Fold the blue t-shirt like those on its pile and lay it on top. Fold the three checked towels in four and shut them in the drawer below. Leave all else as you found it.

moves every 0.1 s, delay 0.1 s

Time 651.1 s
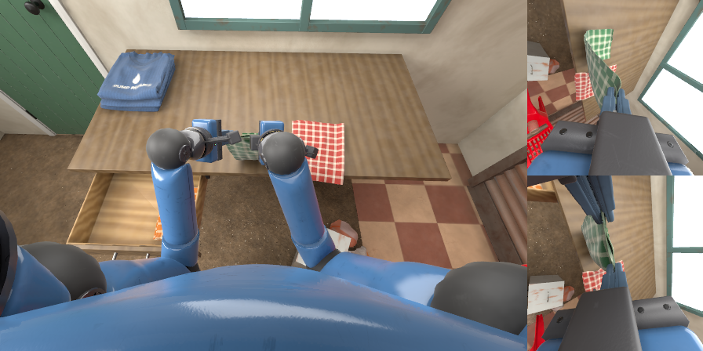C562 R502626348485570570503429571003e539648267 L479627350535567566503429571006e450652263

R500478499e500479501 L500478499e500479502
R500473499e498478504 L500473499e501478506
R500476500e498479503 L500475500e501479504
R500480500e500480500 L500480500e500480501
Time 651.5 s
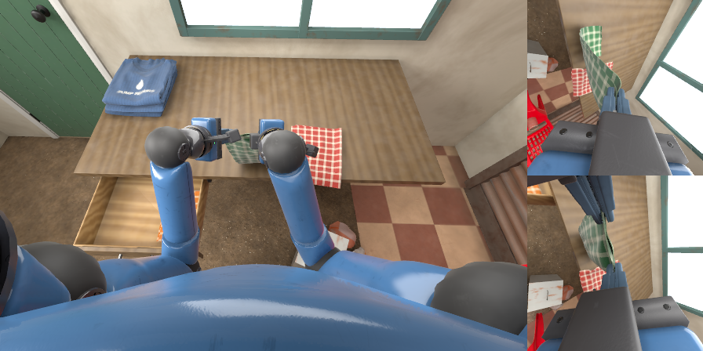C562 R502625348485570570503429571003e538648268 L479626350535567566502429571006e451651265

R500480500e501480499 L500481500e500480500
R500479499e501480500 L500479500e500480500
R500480499e501480500 L500479500e500480500
R500480500e501480500 L500480499e500480500
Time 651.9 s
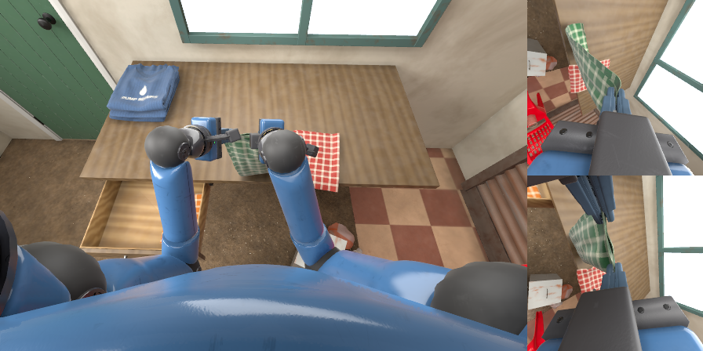C562 R502625348485570570503429571003e538648268 L479626350535567566503429571006e451651265

R500479500e500480501 L500479500e500480500
R500480500e501480500 L500480500e500480499
R500480500e501480499 L500480500e500480500
R500480500e501480499 L500480500e500480499
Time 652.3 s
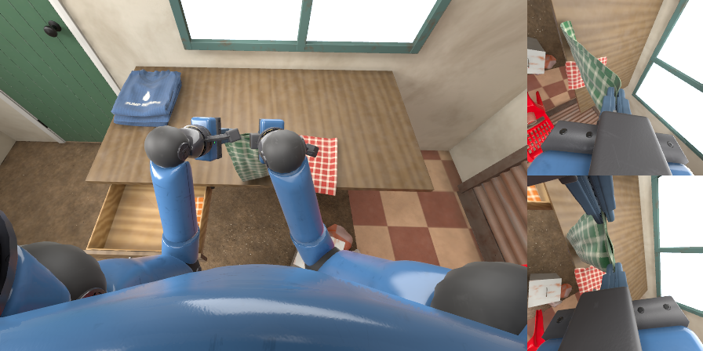C562 R502625348485570570503429571003e538648268 L479626350535567566503429571006e451651265

R500481500e501480499 L500481499e500480498
R500484500e503481496 L500485499e499481494
R501490499e504487496 L500490500e499486494
hold
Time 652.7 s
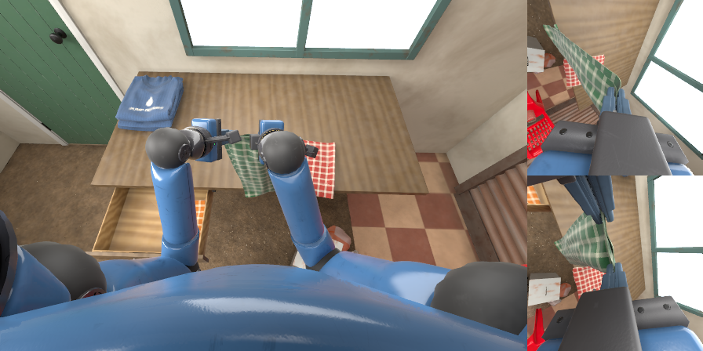C562 R502627348485570570503429571003e539648267 L479628350535567566503429571006e450652263

hold
hold
hold
hold
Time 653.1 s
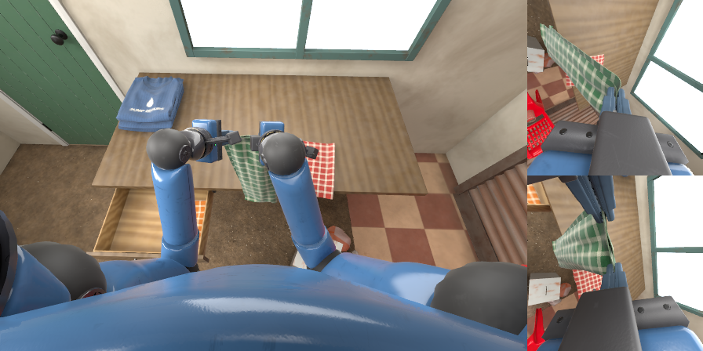C562 R502627348485570570503429571003e539648266 L479628350535567566503429571006e450652263

hold
hold
hold
hold
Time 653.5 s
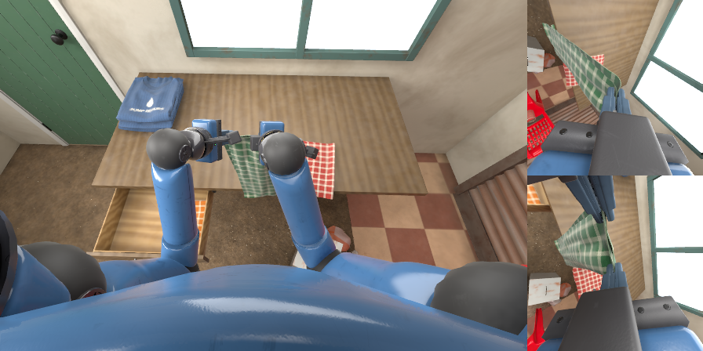C562 R502626348485570570503429571003e539648267 L479628350535567566503429571006e450652263

hold
hold
hold
hold
